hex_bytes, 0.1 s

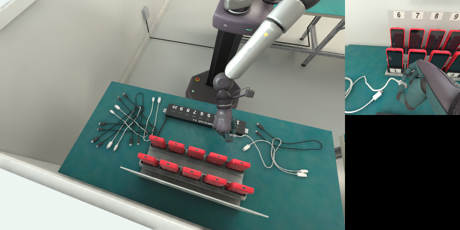R 223 660 224, 48 81 -33, -50 -6 -86, 2, tips 17 34 107, 19 56 109, 7 45 63, -10 43 56, -22 42 51. Base. Camera 754, -5 89 45, 100 6 0

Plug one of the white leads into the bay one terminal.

8378047CD7948BB87CFFF800800800800800800800800800800800800800800800800800800
